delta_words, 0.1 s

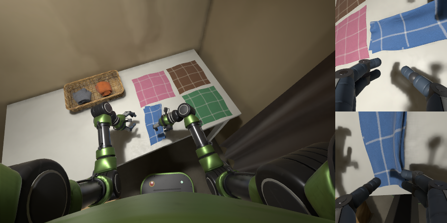R -38 849 328, -30 95 -4, 94 31 17, 36, tips 0 -27 146, 12 26 147, -12 26 147. L -213 842 384, 45 77 46, 11 47 -88, 36, tips 0 27 145, 12 -26 147, -12 -26 147. Base. Head -3 62. Camera 1724, 0 88 47, 100 0 0

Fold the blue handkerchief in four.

R right 6 up 1 away 7 tipaway 3 ccw 6 open 1t500500500i500500500m500500500 L right 4 down 1 away 1 tipnear 1 open 1t500500500i500499500m500500500 B500500500
